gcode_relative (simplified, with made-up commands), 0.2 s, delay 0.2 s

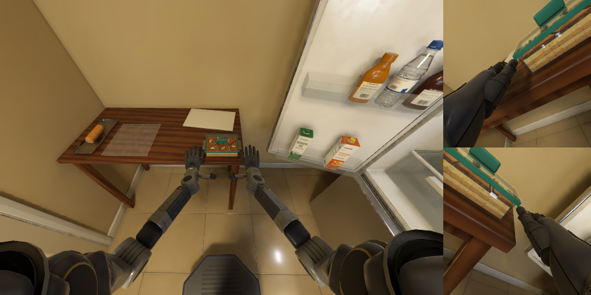R 613 -163 101, 47 -6 -88, 87 -11 47, 28, tips 56 104 74, 26 140 101, 4 153 102, -18 145 97, -39 120 89. L 619 127 101, 47 4 -88, -88 -8 -47, 30, tips 55 -104 75, 27 -143 97, 5 -153 102, -18 -145 98, -40 -123 85. Base. Head -1 48. Camera 112 -2 811, 67 -2 -75, -2 -100 0

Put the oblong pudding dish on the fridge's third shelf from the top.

T1 G91 G1 X12.5 Y0.4 Z-10.4 A0.0 B0.0 C0.0 S28.3
T2 G91 G1 X13.0 Y-1.3 Z-8.9 A0.0 B0.0 C0.0 S29.1
T2 M100 (thumb) 0.9 0.0 0.0
